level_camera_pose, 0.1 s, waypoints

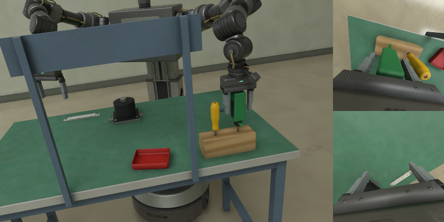R -521 374 1115, 0 100 0, -95 0 32, 110. L 209 414 900, 0 100 0, -99 0 -17, 72. Base. Camera 575, -4 41 91, 99 10 0
R370593529500600500405500532110 L552603475500600500401500483072 B500500500

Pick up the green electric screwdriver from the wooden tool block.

R370594529 L552603475500600500402500482030
